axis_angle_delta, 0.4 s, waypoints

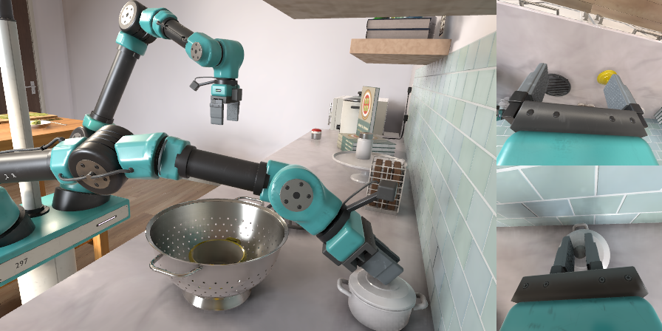R 1011 -114 91, 82 12 -56, 14 -99 0, 20. L 520 272 239, 0 0 -100, 0 100 0, 94. Camera 971 -619 377, -37 89 -28, 92 39 5

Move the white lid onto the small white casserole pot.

right position: 0.0 0.0 -0.1; rotation: -1.00 -0.01 0.00 0.5; gripper: 3.6
left position: 0.0 0.0 0.0
